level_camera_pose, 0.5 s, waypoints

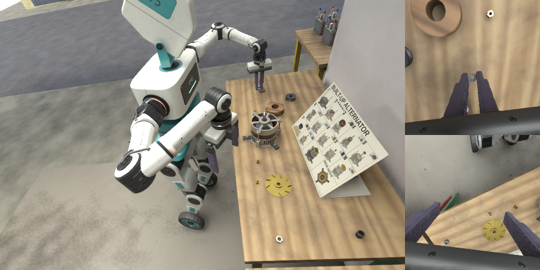R -18 634 504, 0 100 1, 58 0 81, 128. L 217 797 1133, 0 100 0, -99 1 -10, 17. Base. Camera 887, -12 71 70, 99 16 0
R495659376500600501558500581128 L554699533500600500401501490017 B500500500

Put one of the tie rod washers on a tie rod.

R495660371500600500566500575128 L534685491500600500401500490000
